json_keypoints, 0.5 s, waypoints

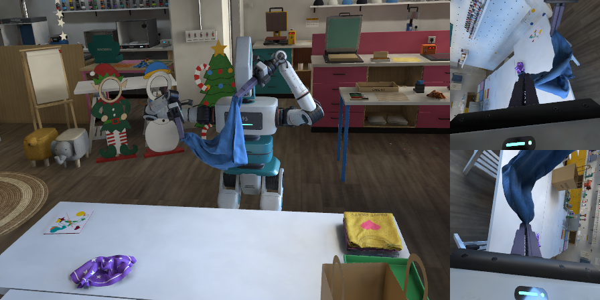R 433 -245 1081, 69 39 -61, 65 4 76, 4. L 447 40 1292, 54 -63 -55, -74 -5 -67, 3. Base. Camera 2229 408 1725, -91 -22 -35, -22 97 -4
{"right": {"points": [350.1, -292.1, 1153.8, 425.2, -245.6, 1071.7, 440.5, -244.7, 1089.5]}, "left": {"points": [382.1, 115.9, 1357.9, 438.3, 39.1, 1283.8, 455.4, 40.3, 1299.3]}, "base": [0.0, 0.0, 0.000]}

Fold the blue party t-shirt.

{"right": {"points": [354.4, -257.8, 1074.5, 421.5, -207.0, 988.4, 436.0, -205.9, 1002.7]}, "left": {"points": [380.7, 115.6, 1357.6, 436.9, 38.9, 1283.4, 455.0, 40.2, 1299.8]}, "base": [0.4, 0.0, 0.000]}
